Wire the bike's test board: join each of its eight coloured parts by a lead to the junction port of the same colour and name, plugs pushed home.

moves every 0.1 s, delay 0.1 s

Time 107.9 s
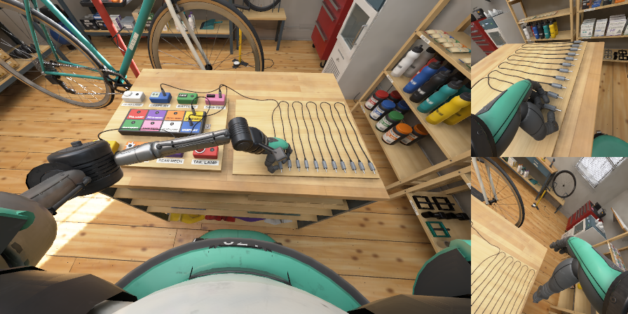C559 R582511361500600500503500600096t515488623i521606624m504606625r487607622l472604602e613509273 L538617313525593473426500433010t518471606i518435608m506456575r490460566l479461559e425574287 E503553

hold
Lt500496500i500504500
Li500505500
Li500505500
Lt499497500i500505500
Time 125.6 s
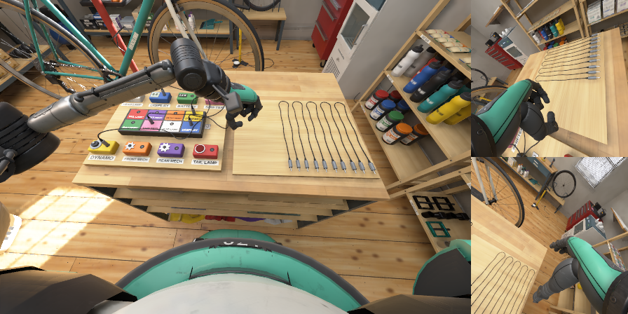C559 R582511361500600500503500600096t515488623i521606624m504606625r487607622l472604602e613509273 L510585329508600495421503438010t517471606i518435608m506457575r490460567l478461560e408554290 E503553

L544527489489499493500
L542530489489499493500
L539530489490499493500
L530529492493499494500
L520527495496499496500
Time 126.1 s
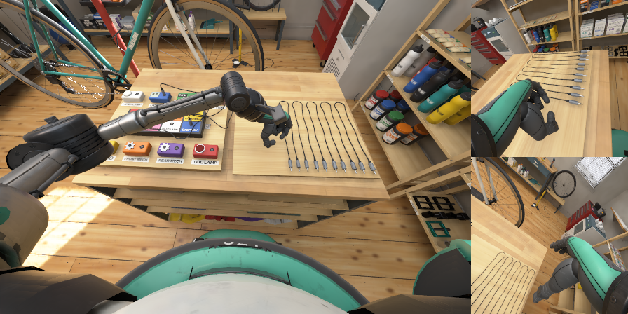C559 R582511361500600500503500600096t515488623i521606624m504606625r487607622l472604602e613509273 L535599322520595475422500437010t517471606i518435608m506457575r490460567l478461560e425564294 E503553

L509520498498500498500
L502512500
L499505500
hold
hold
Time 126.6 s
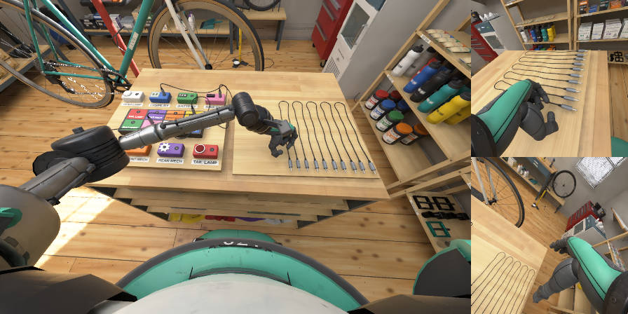C559 R582511361500600500503500600096t515488623i521606624m504606625r487607622l472604602e613509273 L540608321524593471423500437010t517471606i518435608m506457575r490460567l478461560e430569292 E503553

hold
hold
L503502496500499500500
L507505492500498500500
L511508488500498500500
L513510486500498500500
